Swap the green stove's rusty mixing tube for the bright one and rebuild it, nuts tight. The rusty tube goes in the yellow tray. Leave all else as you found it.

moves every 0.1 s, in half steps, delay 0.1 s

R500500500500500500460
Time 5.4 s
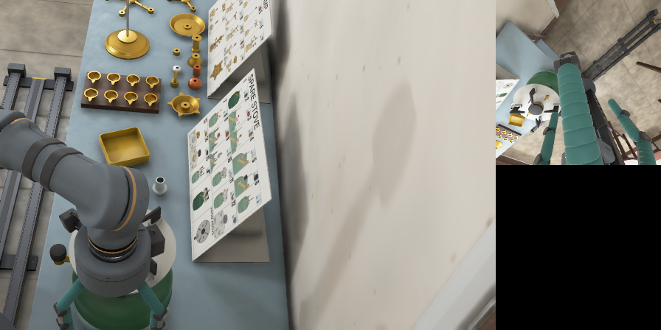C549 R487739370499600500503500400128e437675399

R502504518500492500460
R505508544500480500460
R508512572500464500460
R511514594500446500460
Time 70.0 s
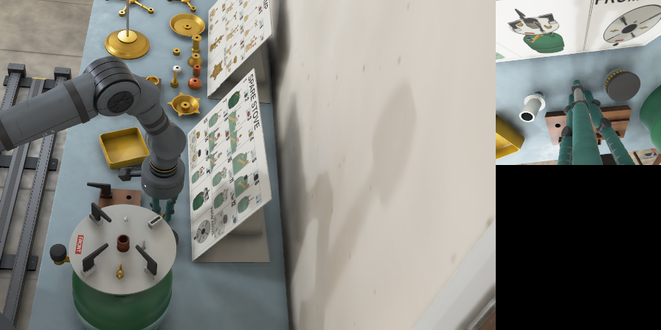C549 R498846492500600500567500426027e471721477

hold
R500482500
R500454500
R500424498500510500500
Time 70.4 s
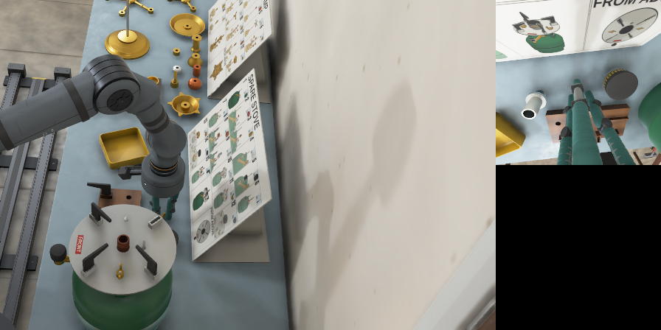C549 R498843492500600500567500426027e471720476

R497402495500526500500
R495388489500544502500e467416469
R495380481500562502500e461414460
R495378472499576502500
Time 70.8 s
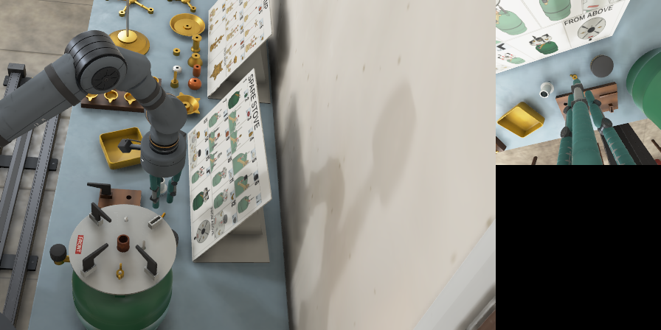C549 R498817490501600501541500409027e463698470

R493380473499584502500
R494386475500586502500
R494392477500586502500
R496398474499586504500
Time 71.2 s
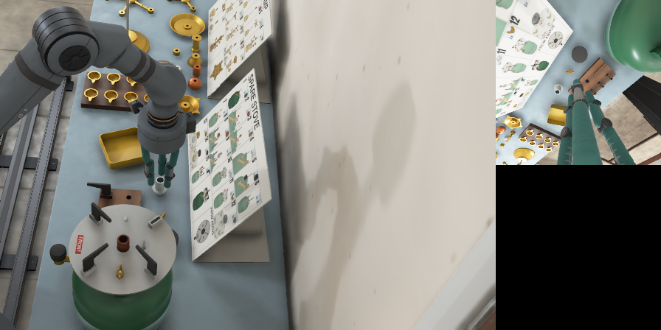C549 R496791484501600501477501403027e453682461

R495402472499588504500
R494408467499588502500
R493414454499586502500
R491424440500586502500
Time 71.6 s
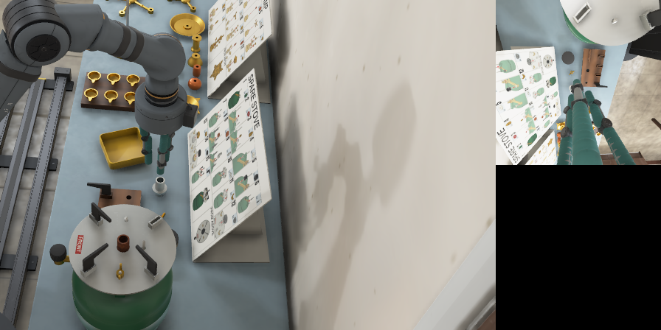C549 R495773478501600500428501431027e446676457

R488436429500586502500
R487448417499586502500
R485462409499586502500
R485478399499588502500
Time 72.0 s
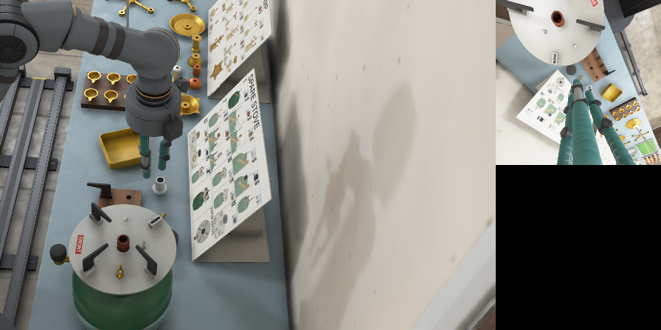C549 R493759461501600501401501489027e437670448

R483490391500586502500
R483496383500584502500
R481498377499582502500
R482502381499574502500e488498452
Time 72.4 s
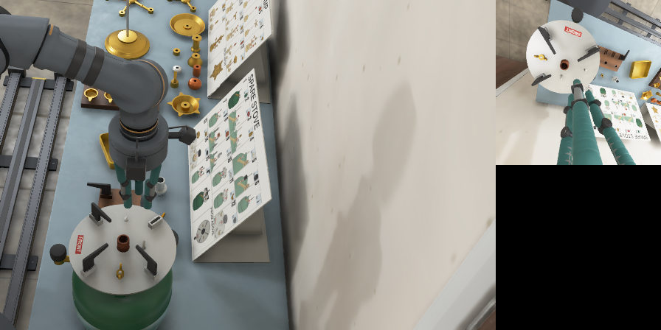C549 R488757433500600501420500559027e430667436

R483506391498560500500e492500452
R487520415498542500500
R494540450498526500500
R497542480498512500500
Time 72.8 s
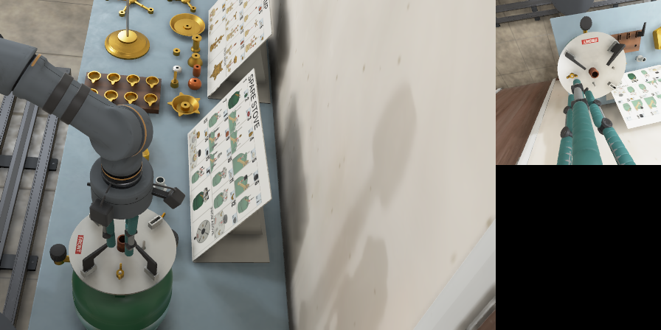C549 R484760415500600501444499583027e429667428

R499522496
hold
hold
hold
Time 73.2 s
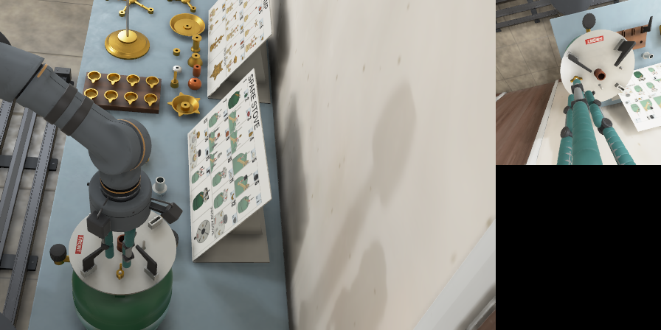C549 R484764413500600500446500584027e431668427

R502528500
R502554500
R500560500
R498550500
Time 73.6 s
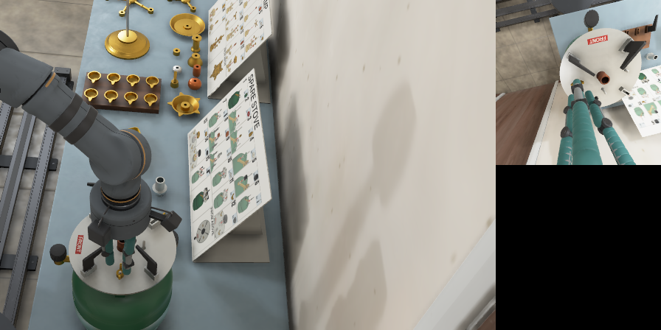C549 R484774413500600500446500584027e435669426

R498540500
R500530500
R500516500
hold
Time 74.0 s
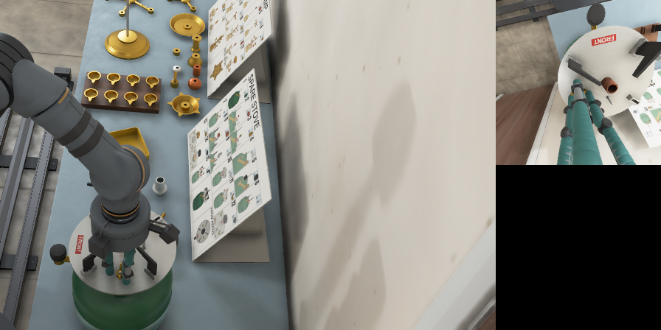C549 R484781413500600500446500584027e438671426

hold
hold
R500500500500500500482
hold
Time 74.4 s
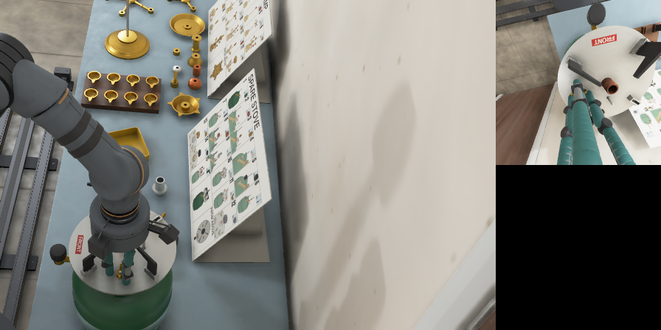C549 R484781413500600500446500584026e438671426

hold
hold
hold
hold
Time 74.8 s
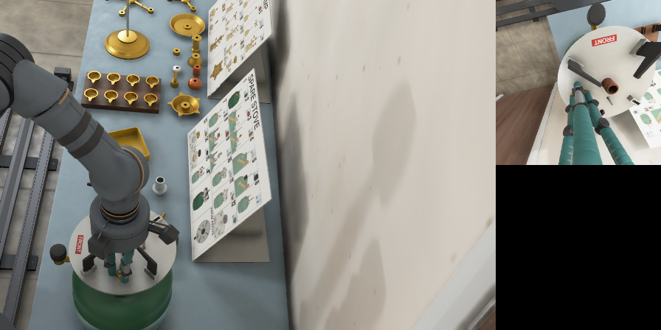C549 R484781413500600500446500584017e438671426

hold
hold
R502500500500492498500
R502500500500454498500
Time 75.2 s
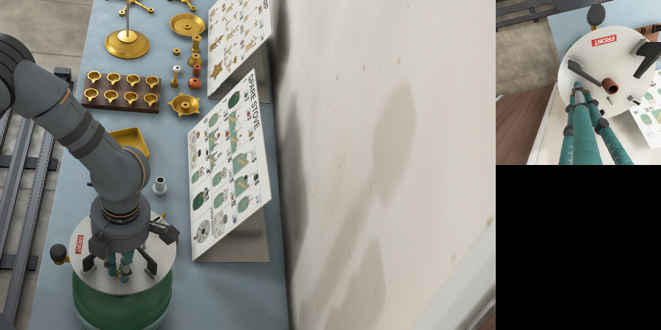C549 R484781413499600500444499583016e438671426

R502500500500412498500
R502500500500394498500
R502500500500392498500
R502500500500390498500
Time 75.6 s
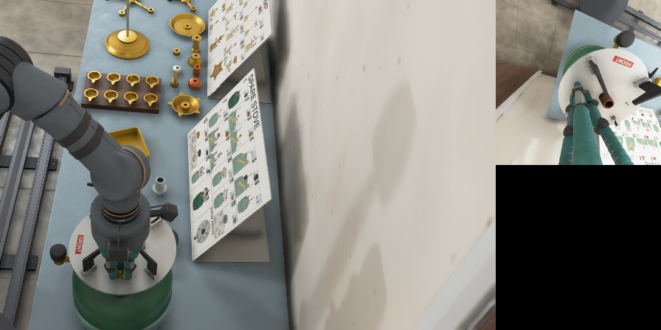C549 R484781414499600500403499524016e438671424

R502500500500390498500
R502500500500390498500
R502500500501392498500
R502500500501390498500
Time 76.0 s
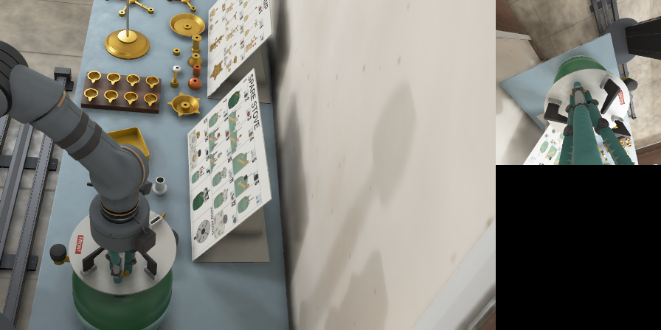C549 R483781414499600499417499444016e437671421

R502500500500390498500
R502500501500392500500
R502500501500392500500
R502500500500390500500
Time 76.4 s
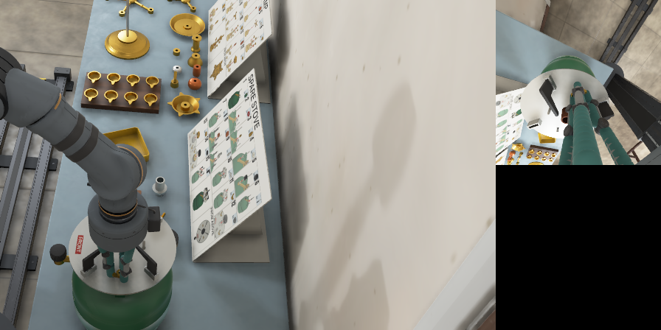C549 R483781413500600499476499403016e436671419

R502500500500390500500
R502498501500390500500
R502498501500390500500
R502498501498390500500
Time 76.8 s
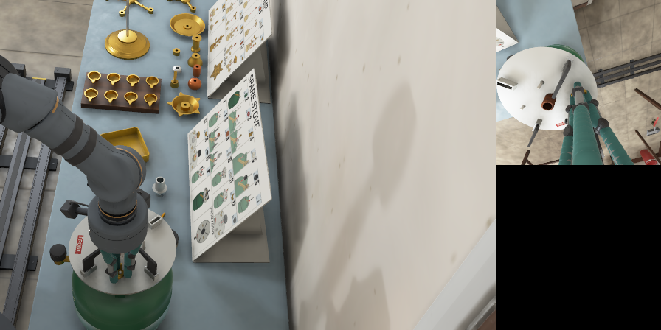C549 R483781413500600500565500424016e435672416

R502498501498392500500
R502498500498392500500
R502498500498390499500
R502498500498392499500
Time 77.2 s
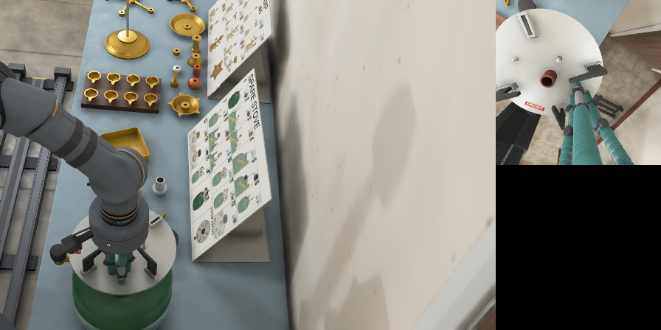C549 R484781413500600500600500497016e435672415

R502498500498392499500
R502498500498390499500
R502498500498398499500
R502498500498438499500
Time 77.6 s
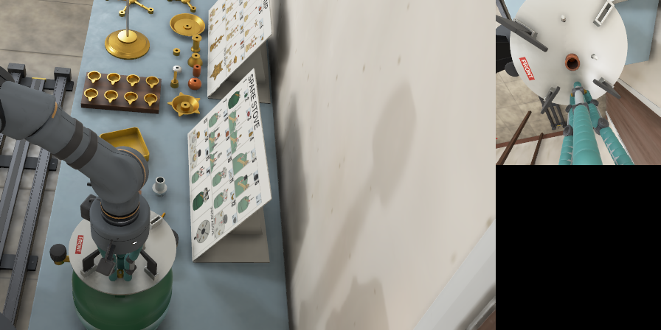C549 R484781413499600500571500571016e435673413

hold
hold
R500498500500500498500
hold
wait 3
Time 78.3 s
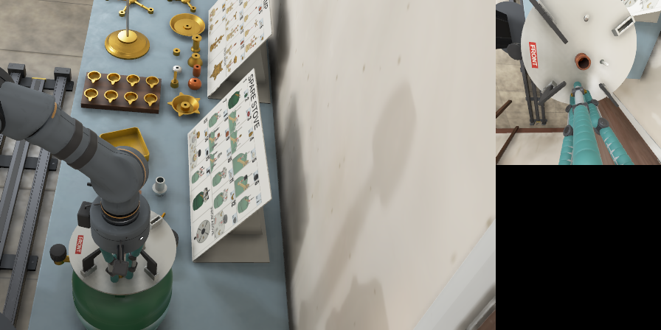C549 R484781413499600500564500577016e435673413

hold
R500496498
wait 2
R500496500500500498511
hold
R500498500
hold
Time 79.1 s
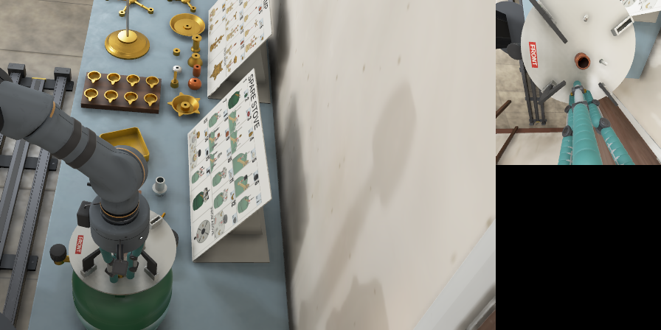C549 R484780413500600500564500577027e434673413

R500490500
R499470502
R499468502500526500500
R498484500500572502500
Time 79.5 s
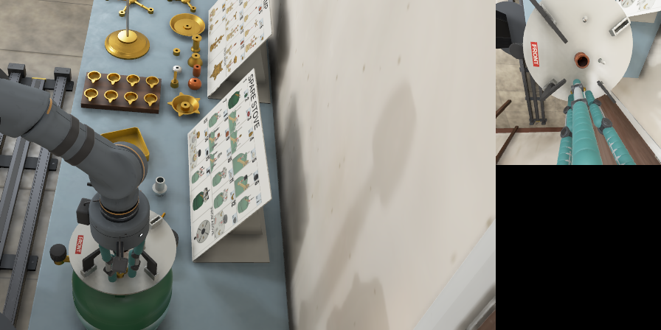C549 R484776413501600500566499575027e432672414

R500498500500604502500
R502502501500612502500
R500500500500612500500
R498500500500612500500
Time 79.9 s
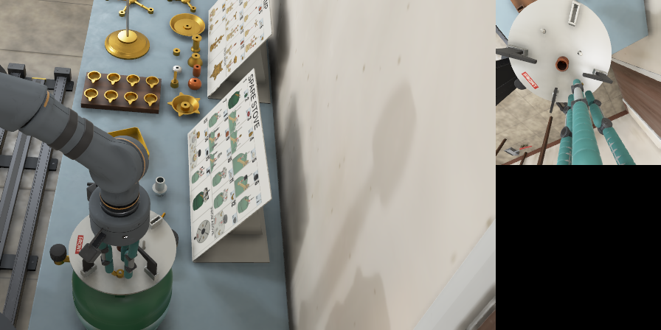C549 R484775413500600500600500508027e432671416

R498500500502614500500
R500500500502614500500e500500502
R502500500500614500500
R500500500500614502500
